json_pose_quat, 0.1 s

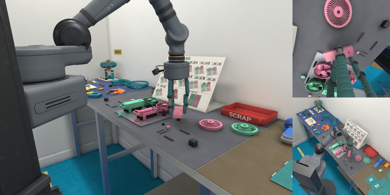R 466 -256 55, 1 0 -100, -76 -65 -1, 55. Base. Camera -266 -448 319, 88 39 -26, 40 -92 -3
{"arm": {"position": [0.466, -0.256, 0.055], "rotation": [0.004, -0.909, 0.417, -0.005], "gripper": 0.055}, "base": [0.000, 0.000, 0.000]}

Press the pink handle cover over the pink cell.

{"arm": {"position": [0.467, -0.250, 0.081], "rotation": [0.009, -0.935, 0.354, -0.003], "gripper": 0.043}}
